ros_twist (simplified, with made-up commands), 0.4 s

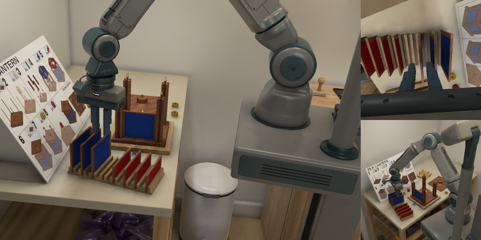R 514 187 128, 0 0 -100, 100 -9 0, 19. Base. Camera 171 1045 619, 14 -89 -44, -98 -20 8

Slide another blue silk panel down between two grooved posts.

twist: {linear: {x: 0.001, y: 0.001, z: -0.061}, angular: {x: 0.00, y: 0.00, z: 0.00}}
gripper: {position: 0.019}
cmd_vel: {linear: {x: 0.000, y: 0.000}, angular: {z: 0.000}}
